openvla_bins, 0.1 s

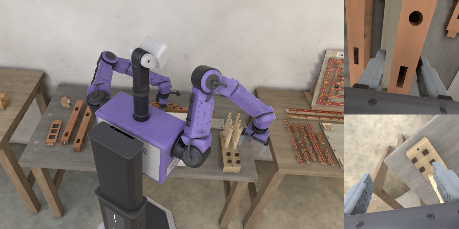R 372 153 1315, -7 72 69, -85 -40 33, 94. L -57 -25 1728, -6 71 70, -3 70 -72, 50. Base. Camera 1276, 7 -72 -69

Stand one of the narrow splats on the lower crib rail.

128 128 128 128 128 128 255 128 127 126 128 128 128 136 128 128 128
